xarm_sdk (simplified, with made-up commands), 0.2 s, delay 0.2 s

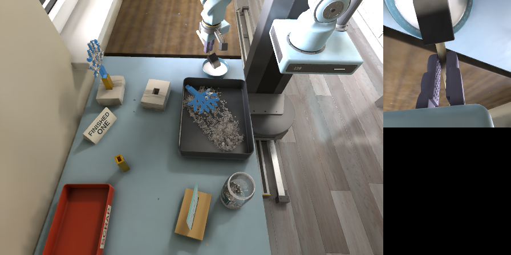R 200 -442 87, -5 -4 -100, 62 -78 0, 9. Base. Camera 865 -498 614, -51 0 -86, -2 100 1
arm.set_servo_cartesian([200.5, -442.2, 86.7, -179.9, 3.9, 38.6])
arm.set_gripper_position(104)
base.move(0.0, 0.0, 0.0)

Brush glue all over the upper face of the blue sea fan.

arm.set_servo_cartesian([194.6, -438.8, 59.5, -180.0, 4.3, 38.8])
arm.set_gripper_position(0)
